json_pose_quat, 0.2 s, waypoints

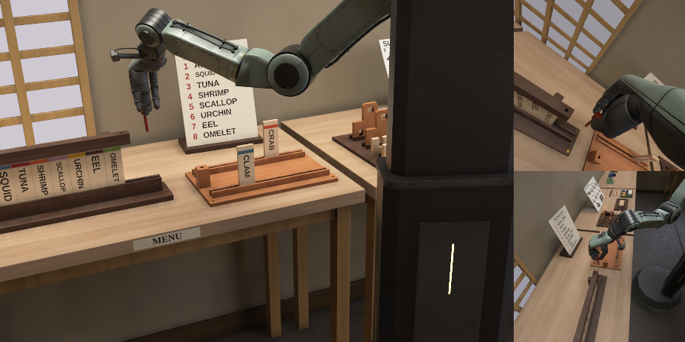R 393 659 248, 4 2 -100, 93 37 4, 7, tips 19 42 148, 27 72 150, 5 65 149, -16 63 146. Camera -1300 333 757, 92 2 -38, 1 -100 -4
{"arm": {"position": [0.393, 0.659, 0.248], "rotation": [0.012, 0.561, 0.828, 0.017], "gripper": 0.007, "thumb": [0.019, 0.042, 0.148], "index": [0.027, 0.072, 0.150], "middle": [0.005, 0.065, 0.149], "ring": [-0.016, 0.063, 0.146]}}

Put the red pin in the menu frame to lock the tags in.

{"arm": {"position": [0.381, 0.703, 0.270], "rotation": [0.011, 0.560, 0.828, 0.019], "gripper": 0.000, "thumb": [0.021, 0.057, 0.143], "index": [0.026, 0.060, 0.146], "middle": [0.005, 0.062, 0.148], "ring": [-0.016, 0.064, 0.146]}}
